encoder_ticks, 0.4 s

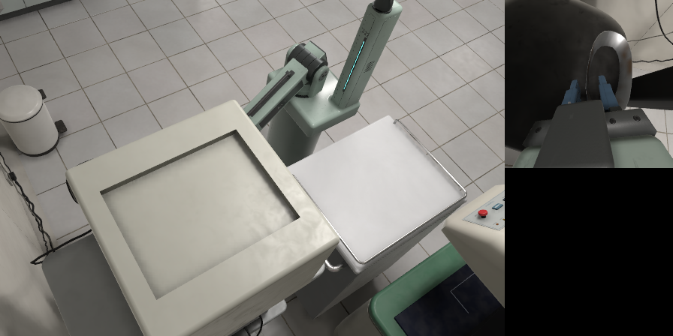R joints -10 64 134 134 -19 -16 3, 893 134 517, 76 5 -65, 28 -92 26, 37. Camera 1084 924 2341, -35 -38 -85, -84 54 10
1931,2773,134,134,1833,1872,2079,37

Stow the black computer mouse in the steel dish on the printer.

1931,2773,134,135,1833,1871,2079,0
